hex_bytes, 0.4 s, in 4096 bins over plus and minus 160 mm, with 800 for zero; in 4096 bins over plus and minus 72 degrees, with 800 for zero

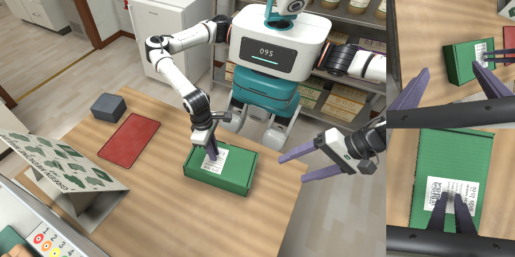R 53 724 461, 24 97 -10, -38 0 -93, 16. L 282 619 339, -58 81 11, -74 -58 33, 90. Base. Camera 1620, -3 77 63, 100 4 0

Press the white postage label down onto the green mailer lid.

8058007DF80080080098A8008008008008008004BB800800800
